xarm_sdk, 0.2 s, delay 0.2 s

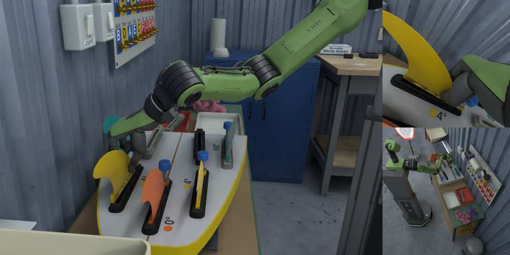R 523 -565 141, 0 -8 -100, 31 -95 8, 0, tips 16 38 123, 24 53 126, 6 51 123, -10 43 55. Base. Camera 1029 -139 485, -82 -44 -36, -48 88 1
arm.set_servo_cartesian([523.5, -565.4, 141.3, 175.4, 1.4, 18.0])
arm.set_gripper_position(0)
arm.move_thumb(15.6, 37.5, 123.3)
arm.move_index(23.9, 52.7, 125.9)
arm.move_middle(6.1, 51.1, 123.4)
arm.move_ring(-9.9, 43.3, 55.4)
base.move(0.0, 0.0, 0.0)

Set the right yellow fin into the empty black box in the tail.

arm.set_servo_cartesian([522.3, -564.0, 141.3, 175.5, 1.5, 18.0])
arm.move_thumb(25.8, 83.1, 94.0)
arm.move_index(15.2, 21.3, 106.4)
arm.move_middle(3.7, 29.1, 107.5)
arm.move_ring(-9.9, 42.8, 55.8)
